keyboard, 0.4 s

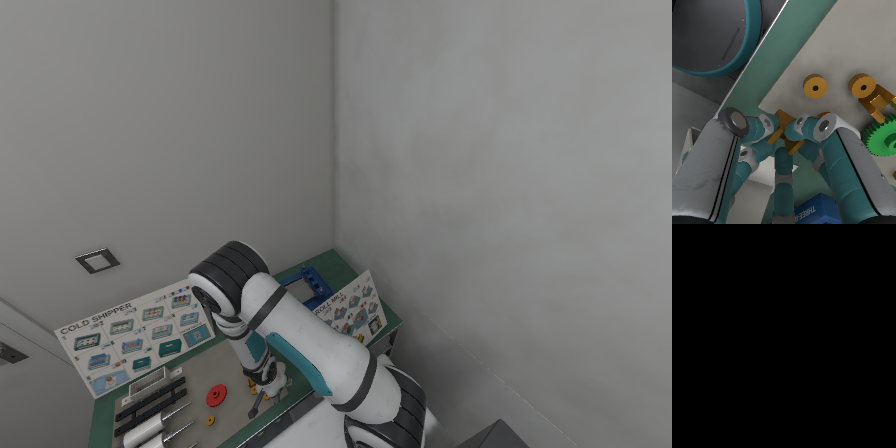R -211 954 301, 2 99 12, -30 -11 95, 23, tips 0 -21 147, 13 -4 145, 12 17 148, -10 13 146, -16 -5 146. Base. Camera 1033, 0 60 80, 100 0 0

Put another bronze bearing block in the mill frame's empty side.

> a6 r4 w6 j1 x15 little 0 -1 0
